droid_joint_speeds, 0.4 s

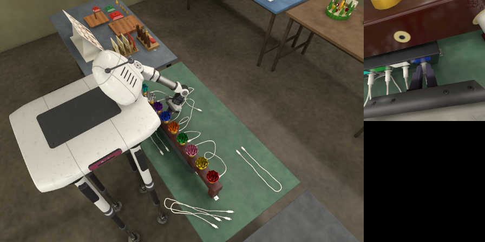R joints -74 103 124 115 68 90 152, 469 187 843, -67 1 -74, 3 100 0, 11. Torso joints 681. Base. Camera -10 -723 2248, 32 47 -82, 81 -58 -2

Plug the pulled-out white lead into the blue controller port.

[0.08, -0.03, -0.02, -0.11, -0.03, 0.04, 0.02, 1.00, 0.000, -0.002, 0.000, 0.002]
